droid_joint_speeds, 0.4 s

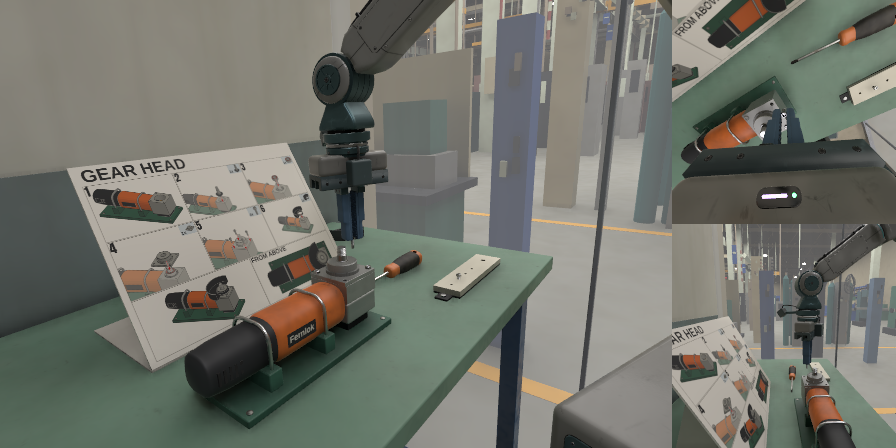R joints -24 26 1 101 0 53 29, 515 207 138, -1 0 -100, -8 -100 0, 7. Torso joints 519. Base. Camera -12 522 313, 85 -46 -25, -49 -87 -6

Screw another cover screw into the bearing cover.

[-0.08, 0.09, 0.00, -0.08, -0.03, -0.01, 0.10, 1.00, 0.000, 0.000, 0.000, 0.000]
